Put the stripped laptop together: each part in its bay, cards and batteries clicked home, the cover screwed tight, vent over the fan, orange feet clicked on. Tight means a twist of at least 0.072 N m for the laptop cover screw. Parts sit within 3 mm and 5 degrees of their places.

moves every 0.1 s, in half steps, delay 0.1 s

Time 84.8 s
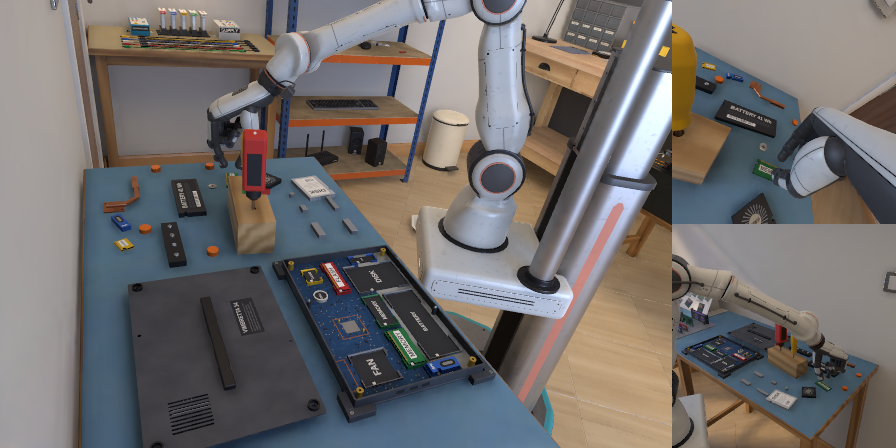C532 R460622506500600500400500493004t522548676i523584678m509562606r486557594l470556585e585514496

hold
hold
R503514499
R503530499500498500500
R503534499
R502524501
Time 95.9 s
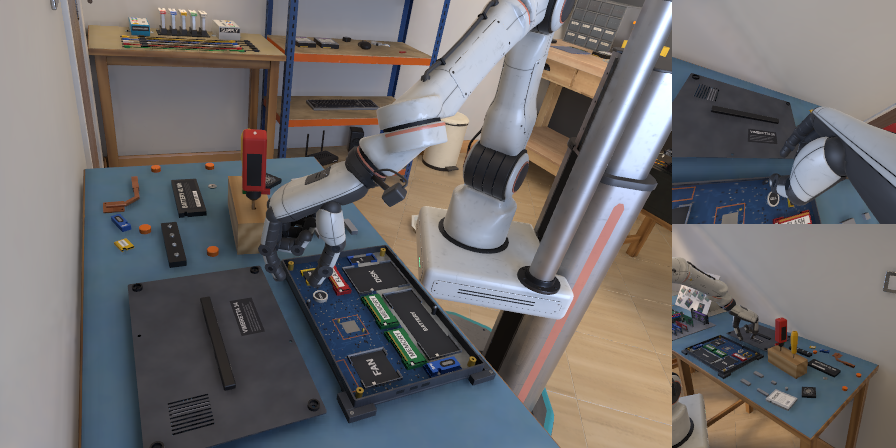C532 R503616399501600496401502513019t521538676i521595678m509561605r486557593l470555584e597513477

R402492537495540504500
R402492542495540504500i501499500
R405494545497538505500
R403494549497536505500
R403496554497534505500i499500500
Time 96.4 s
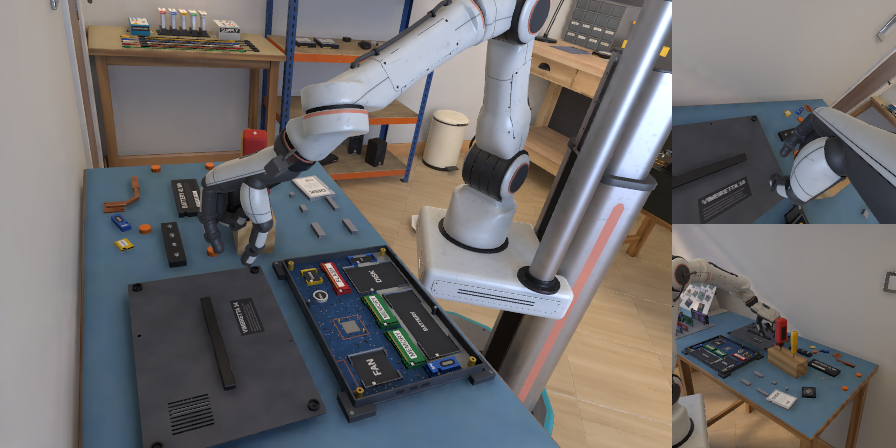C532 R476614409497600492412501548019t521538676i522595678m509561605r486557593l470555584e583518468

R404496556497532505500
R405498557498528504500
R407500558500520504500
R408502561500510504500
R406502564501504503500
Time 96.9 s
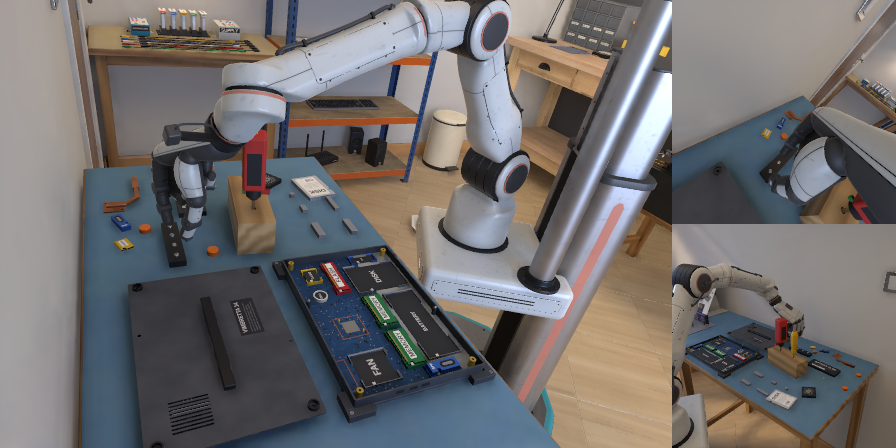C532 R450614423493599491428501569019t521538676i522595678m509561605r486557593l470555584e567526464

R408504565
R411510564
R422514561
R431516556
R446520544
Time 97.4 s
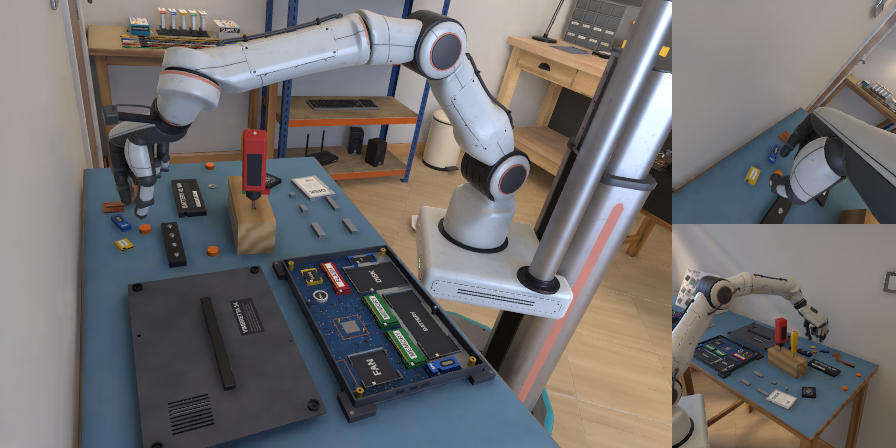C532 R426617440493599491429501571019t521538676i522595678m509561605r486557593l470555584e551537467

R463524528
R484516514
hold
R502496501
hold
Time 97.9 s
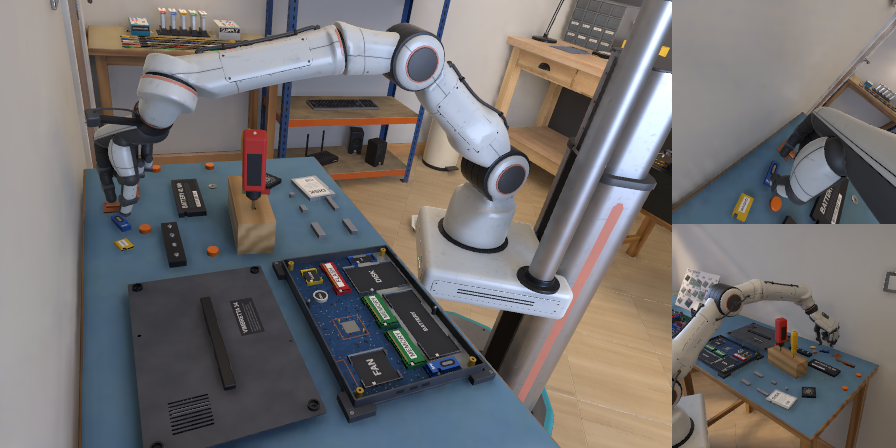C532 R417621447492599491429501571019t521538676i522596678m509561605r486557593l470555584e545542468

R502500501
R502514501499502502500
R502526501499504502500
R504530502
R504526500
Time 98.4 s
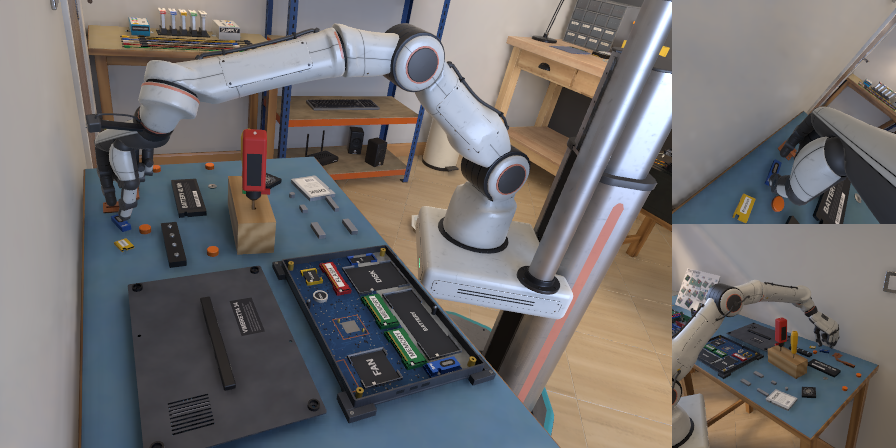C532 R416624447491599491430500572019t521538676i522596678m509561605r486557593l470555584e545543468

R502518501
R502512501
hold
R502506501
hold
Rt501506499i501494499m500500498r500500498l500500498
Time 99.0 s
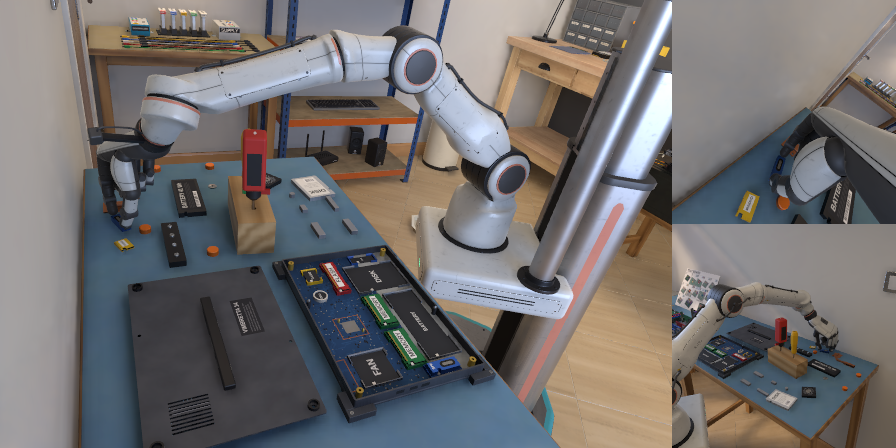C532 R417628447491599491430500572019t521538676i522596678m509561605r486557593l470555584e544543467

Rt501512497i501488497m500499495r500500496l501500496
Rt502515496i502485496r500500496l501501496
Rt501512497m500500495r500500496l501501496
Rt501513497i501488497m500500495r500500496l501501496
Rt501514497r500500496
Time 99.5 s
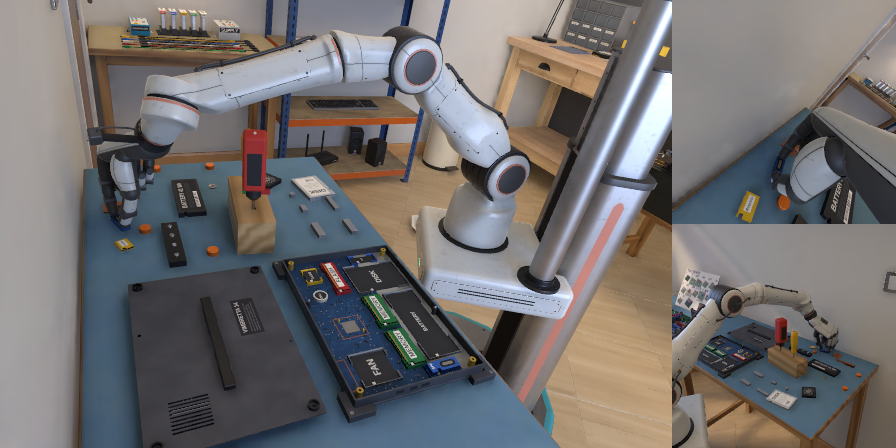C532 R417628447491599491430500572012t521542675i522590677m509561599r486557588l470556580e544544467

Rt502515496i502486496m500500496r500501496l500501497
Rt502516496m500500496r500501496l500501497
Rt502517495i502485495m500501496l500501497
R503502504t502518495i502484495m500501497r499501497
R503498504i502483495m500501497l500501498
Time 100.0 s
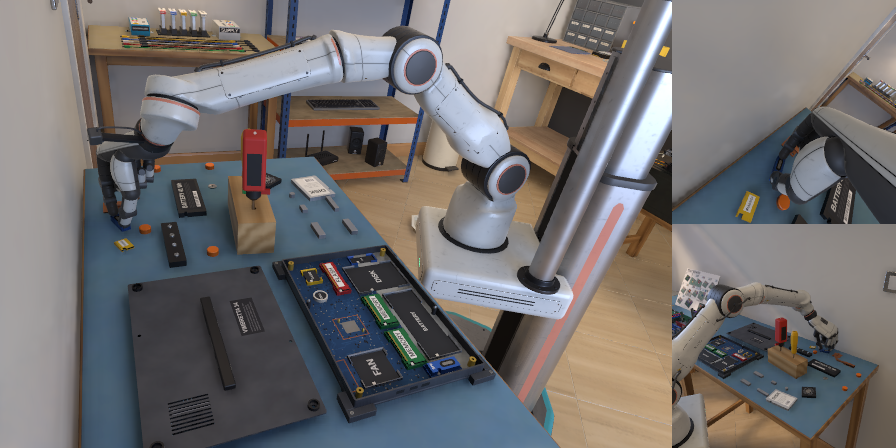C532 R417628447491599491430500572012t521542675i522590677m509562593r486558583l470558575e544543467

R503488504m500501497r499502498
R505476503502502501500
R514458507502504501500t501515496i502486496m500502498r500502498l500501499
R526444511500508500500t500508498i501493498r500502498l500501499
R540430518500514500500t501506499i501495499
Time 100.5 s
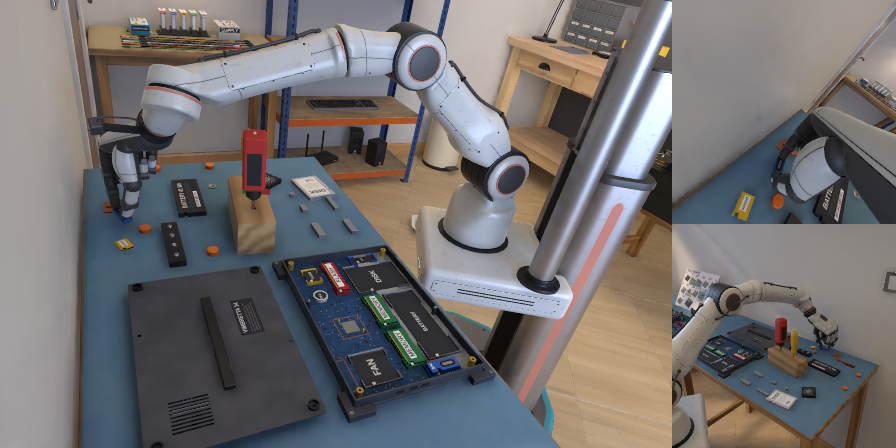C532 R418623448490599492432500573013t522542676i522590677m509564589r486560580l469559573e546542468

R555422524500520500500t501507498i501494498
R563418526500526500500t501509498i501492498
R567418528501530498500t501511497i502489497
R569420528500532496500t501513496i502487496
R571422528500534496500t501516496i502485496
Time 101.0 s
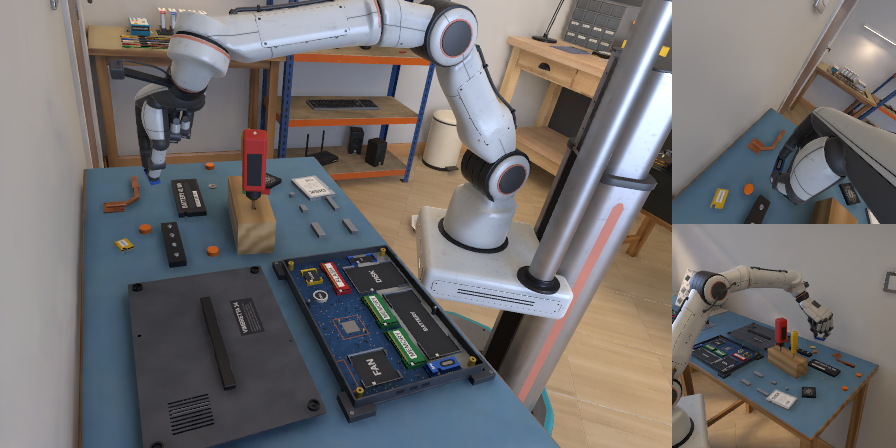C532 R433602454487599493450499586014t522543676i523591677m509564588r486561579l469560572e557530470

R573426529502536496500t501518495i502483495
R576428528502536496500
R576432528500536496500
R578436529500538496500
R580446528502538496500
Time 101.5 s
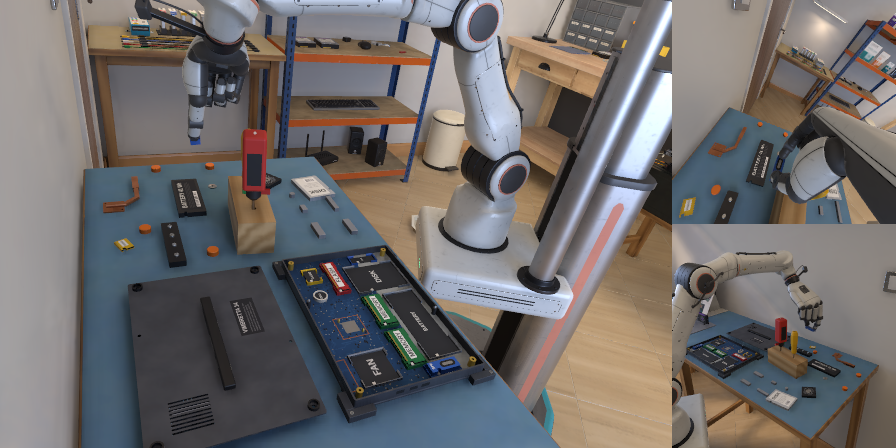C532 R453583461486599497481500598013t521543676i522591677m509564588r486561579l469560572e567523473

R582454524502538496500
R587464524500538496500
R590476522500536496500
R592494518500536496500
R593512512500538496500
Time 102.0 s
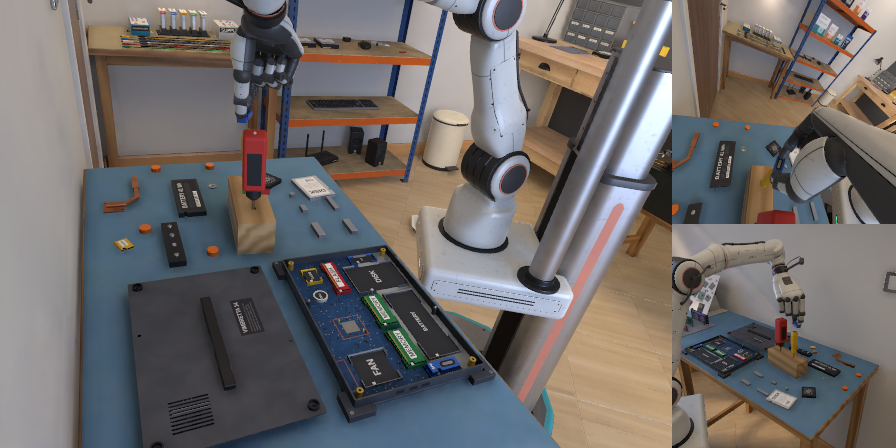C532 R475573467486599501515501599013t521543676i522591677m509564588r486561579l469560572e576518476

R589528503500538496500
R586540495502538496500
R582550486502538496500
R578556479500538496500
R575560471498538495500
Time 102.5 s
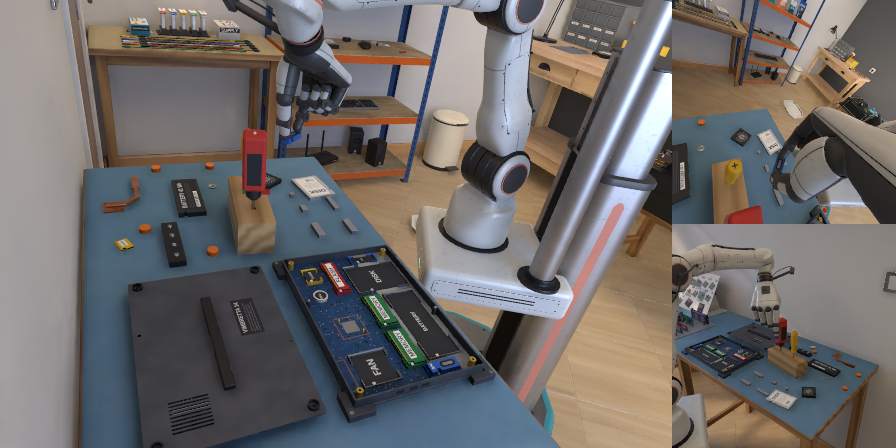C532 R498582465487599506547501588013t521543676i522591677m509564588r486561579l469560572e585515479

R574562466498538495500
R574562457499538497500
R571562453499536497500
R569564448497536496500
R566564446497534496500
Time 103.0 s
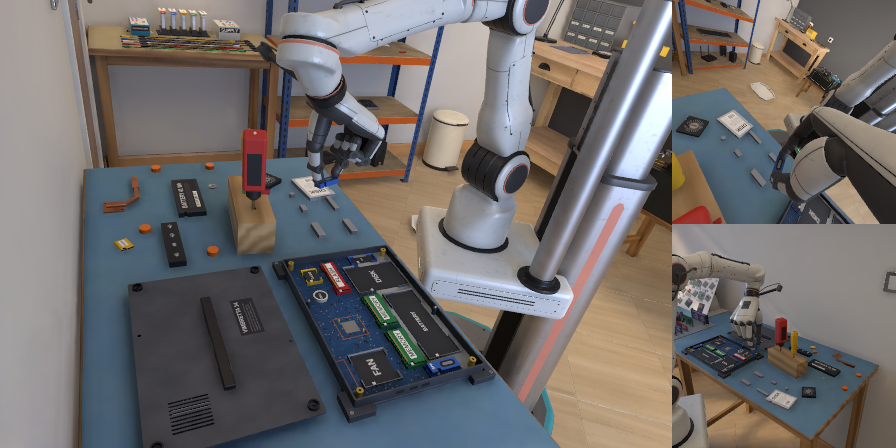C532 R517599454490599510574501567013t521543676i522591677m509564588r486561579l469560572e587515477

R565564443497532496500
R563564443496530498500
R556560448496526498500
R548556455496520498500
R535548466496514500500
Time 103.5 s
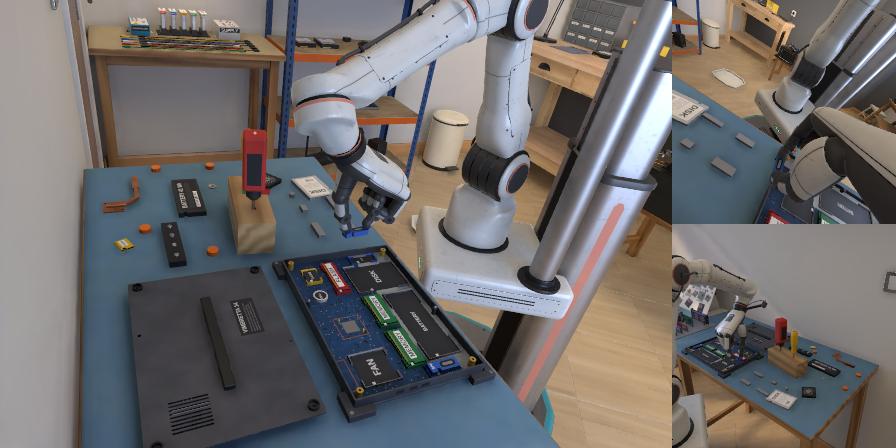C532 R533616440494599513590500544013t521543676i522591677m509564588r486561579l469560572e585516472

R524538476494508499500
R513522489
hold
R502500501
Rt501511497i501489497
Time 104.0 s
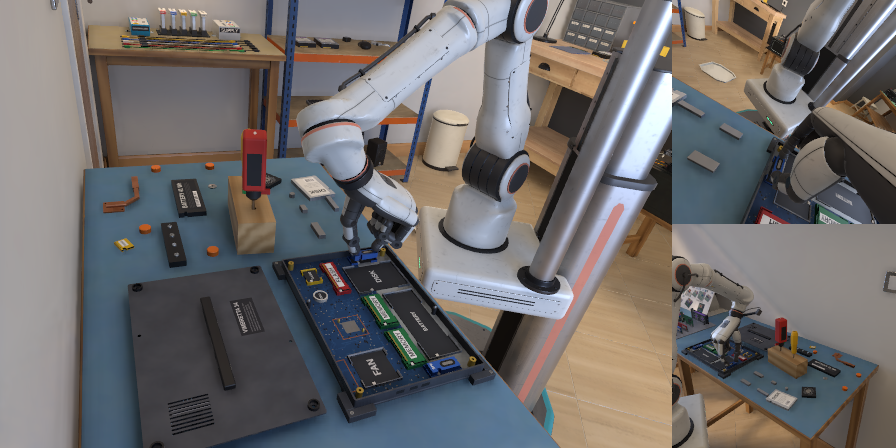C532 R537623435495599511592500540013t521543676i522591677m509564588r486561579l469560572e584517470

Rt501505499i500495499
R499504502500502500500
R498510504500504500500
R498510504i501495498
R501508503500502500500
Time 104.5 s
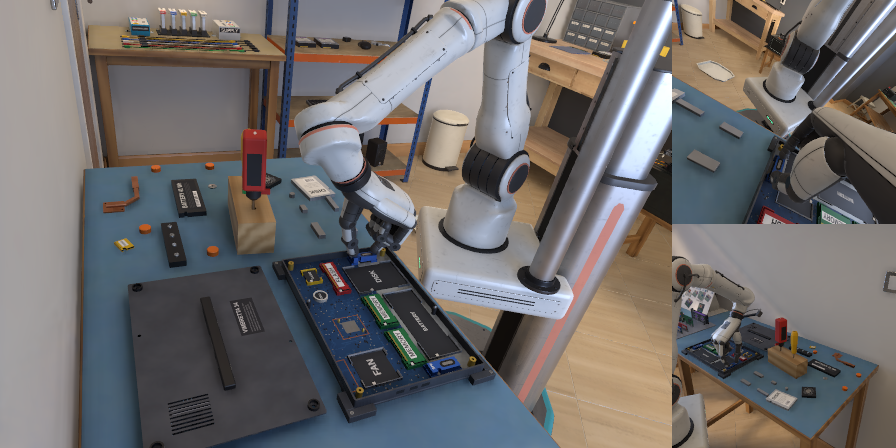C532 R536625435495599511592500538013t522543676i522591677m509564588r486561579l469560572e583517470

R501508503t501506498i501494498
R499508502t501509498i501491498
R499510502t501511497i501489497
Rt501513497i502487497
R501512503t501516496i502485496
Rt501518495i502483495
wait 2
R501506503t501516496i502485496m500499502r500499501l501499501
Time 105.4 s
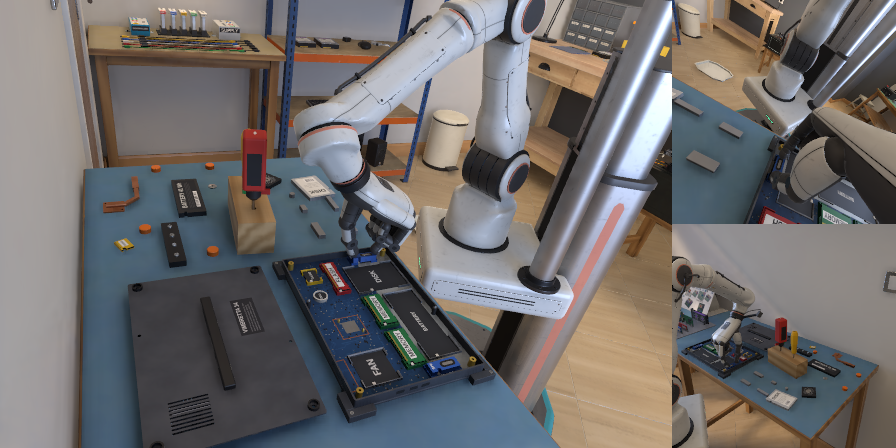C532 R537625435495599511593500538013t522543676i522591677m509564588r486561579l469560572e583517470

R501502503t500506498i500494498m500498507r500499502l502497504
Rt500495500i500505500m500498512r500497508l501498507
Rt499491501i499508501m500499509r500497512l501498507
R501498503t499490501i499510502l500499505
R499492502t499489501m499500503r500499507
R499482502t499492501i499502500m499500503l500500502
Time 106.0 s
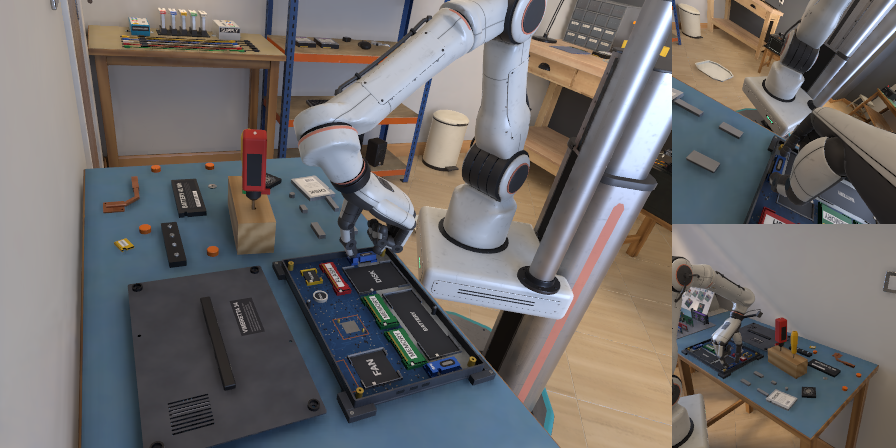C532 R537625435495599511593500538021t522537676i522598678m509562600r486557591l470556580e583517470

R501472503t500499500i500499499m500500503l500500502
R501464503t501502500i500498500m500500503l501500502
R502462501i500499500m500500503l501500502
R502476501l501500502
Rt500501500
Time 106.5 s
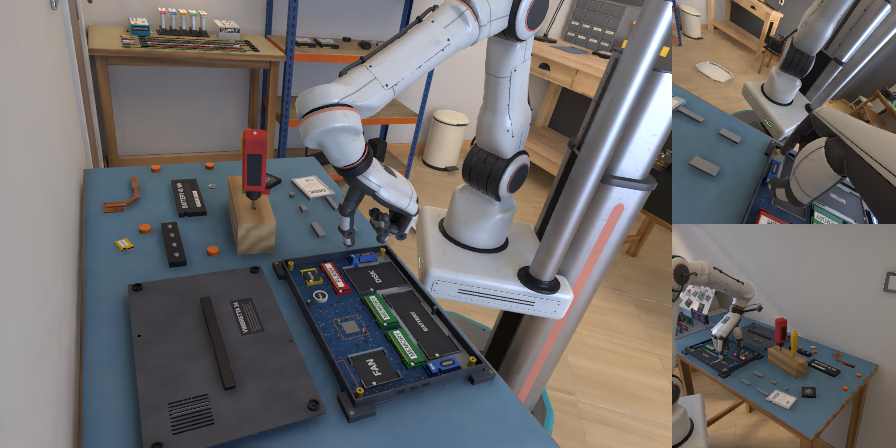C532 R536617435495599511593501538027t521533677i521600678m509561604r486557594l470556583e585516472

R499500502l500499501
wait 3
R501500503
hold
R501500503
hold
